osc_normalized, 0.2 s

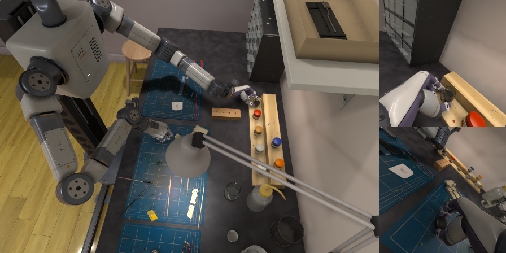R 401 -99 19, 0 0 -100, 96 28 0, 28, tips 15 26 124, 23 69 125, 5 69 125, -10 43 56, -22 42 51. L 807 198 27, 79 -28 -55, -34 -94 0, 13, tips 15 -27 124, 16 -66 125, 7 -45 63, -10 -43 56, -22 -42 51. Base. Camera 657 -608 958, -12 53 -84, 97 23 0

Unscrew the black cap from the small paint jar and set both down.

[0.000, 0.000, 0.000, 0.000, 0.000, 0.000, 0.35, -0.001, -0.098, 0.020, 0.006, 0.063, 0.013, 0.000, 0.057, 0.013, 0.000, 0.000, 0.000, 0.000, 0.000, 0.000, 0.000, 0.000, 0.000, 0.000, 0.000, 0.000, 0.71, -0.018, 0.251, 0.075, -0.034, -0.250, 0.082, 0.000, -0.005, 0.039, 0.000, 0.008, 0.040, 0.006, 0.007, 0.039, 0.000, 0.000, 0.000]
